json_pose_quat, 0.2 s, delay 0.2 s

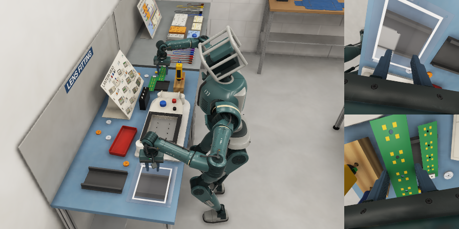R 387 -434 141, 1 -1 -100, 99 -14 1, 49. L 399 422 173, 1 -1 -100, 100 -1 1, 38. Base. Camera 265 1319 1364, 3 -73 -68, -100 -2 -2
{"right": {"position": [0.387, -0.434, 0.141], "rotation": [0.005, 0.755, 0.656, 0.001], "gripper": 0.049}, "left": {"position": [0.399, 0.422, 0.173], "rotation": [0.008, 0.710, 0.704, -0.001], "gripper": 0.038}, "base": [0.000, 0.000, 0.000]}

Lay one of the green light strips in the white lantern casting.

{"right": {"position": [0.391, -0.347, 0.183], "rotation": [0.003, 0.755, 0.656, 0.000], "gripper": 0.039}}
